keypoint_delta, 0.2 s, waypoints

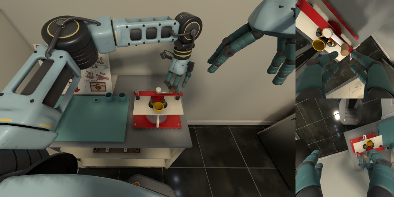R 219 165 221, 0 100 0, -95 0 30, 112, tips 19 -66 131, 19 66 131, -19 66 131, -19 -66 131. L 125 354 354, 6 100 -8, 71 1 71, 29, tips 19 23 131, 19 -23 131, -19 -23 131, -19 23 131. Base. Camera 584, 0 78 63, 100 0 0

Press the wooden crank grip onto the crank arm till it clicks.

R501500500i500500500m500500500 L508494490489500522483501516t500500500i500500500m500500500r500500500 B500500500
